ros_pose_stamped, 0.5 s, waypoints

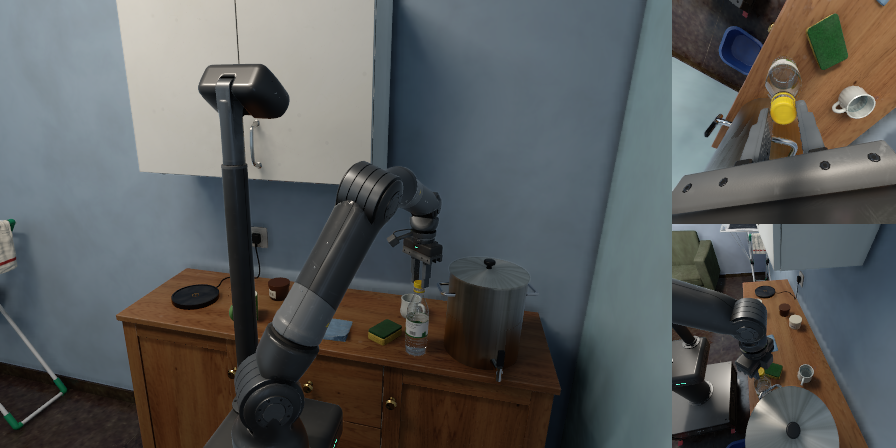R 273 521 228, 0 0 -100, -76 65 0, 30. Camera 383 -641 765, -28 91 -31, 96 29 0
pose: {position: {x: 0.2732, y: 0.5210, z: 0.2278}, orientation: {x: 0.418, y: -0.908, z: 0.000, w: 0.002}}
gripper: {position: 0.0300}

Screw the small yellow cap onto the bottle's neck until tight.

pose: {position: {x: 0.2733, y: 0.5206, z: 0.2236}, orientation: {x: 0.418, y: -0.908, z: 0.000, w: 0.002}}
gripper: {position: 0.0003}
